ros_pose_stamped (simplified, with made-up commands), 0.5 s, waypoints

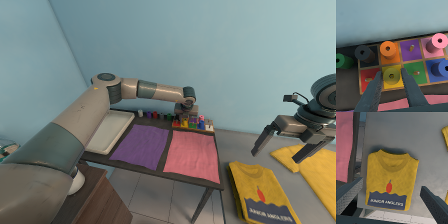R 457 -325 1008, 0 0 -100, 1 -100 0, 128. L 722 19 894, 38 0 -92, -1 -100 0, 40. Base. Head 11 36. Camera 142 16 1381, 79 16 -58, 20 -98 0
right_pose: {position: {x: 0.4569, y: -0.3245, z: 1.0083}, orientation: {x: -1.000, y: -0.005, z: 0.000, w: 0.002}}
right_gripper: {position: 0.1280}
left_pose: {position: {x: 0.7223, y: 0.0188, z: 0.8942}, orientation: {x: -0.981, y: 0.004, z: -0.195, w: 0.001}}
left_gripper: {position: 0.0402}
base: {forward: 0.0000, left: 0.0000, turn_left: 0.000}
head: {pan: 0.200, tilt: 0.621}

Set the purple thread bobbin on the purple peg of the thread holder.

right_pose: {position: {x: 0.4567, y: -0.3244, z: 1.0084}, orientation: {x: -1.000, y: -0.005, z: 0.000, w: 0.001}}
left_pose: {position: {x: 0.7070, y: 0.0342, z: 0.9441}, orientation: {x: -0.981, y: 0.009, z: -0.196, w: 0.000}}
base: {forward: 0.0002, left: 0.0001, turn_left: 0.000}
